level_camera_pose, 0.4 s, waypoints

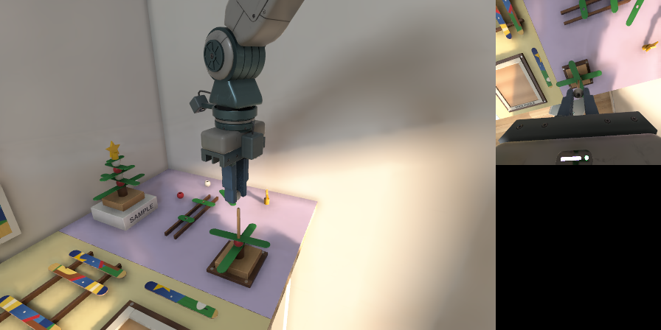R -20 231 405, 0 100 0, 59 0 81, 18. Camera 392, 0 40 92, 100 -1 0
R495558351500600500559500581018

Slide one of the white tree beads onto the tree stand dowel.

R496562350499600501559500581000
